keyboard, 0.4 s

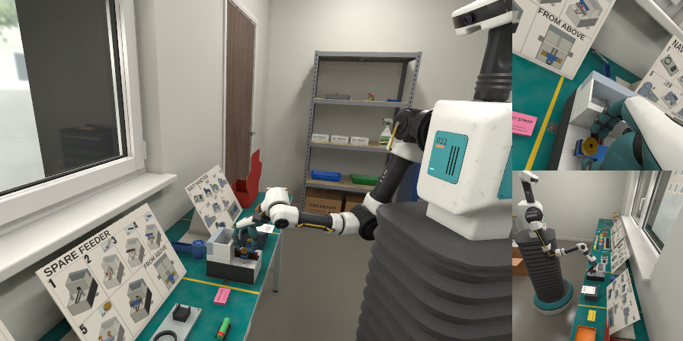R -16 538 890, 0 100 -1, -87 0 49, 34, tips 15 22 125, 24 71 125, 7 71 125, -9 40 66, -21 39 60. Base. Camera 1424, 1 27 96, 100 -4 0

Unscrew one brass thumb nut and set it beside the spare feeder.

> a1 f7 s1 e44
